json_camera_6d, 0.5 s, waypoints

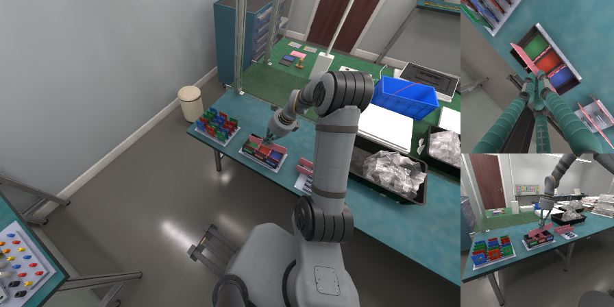R 178 -57 857, -21 41 89, 55 -70 45, 7. Base. Camera 1584, 0 -54 -84
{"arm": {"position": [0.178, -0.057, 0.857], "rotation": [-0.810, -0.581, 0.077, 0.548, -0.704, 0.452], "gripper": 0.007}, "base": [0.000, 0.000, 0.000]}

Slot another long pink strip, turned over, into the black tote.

{"arm": {"position": [0.174, -0.048, 0.879], "rotation": [-0.753, -0.652, -0.086, 0.556, -0.701, 0.446], "gripper": 0.000}, "base": [0.000, 0.000, 0.000]}
